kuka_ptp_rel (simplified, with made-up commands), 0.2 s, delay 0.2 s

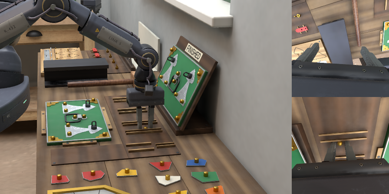R joints -26 71 -19 58 -1 58 90, 601 -20 14, 0 0 -100, -94 -33 0, 23. L joints 17 2 -15 100 -18 68 -27, 330 451 228, 0 0 -100, 0 -100 0, 110. Torso joints 504. Base. Camera 775 -1411 590, -12 94 -32, 99 13 1

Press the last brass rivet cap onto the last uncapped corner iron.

R: GRIP(0.0)
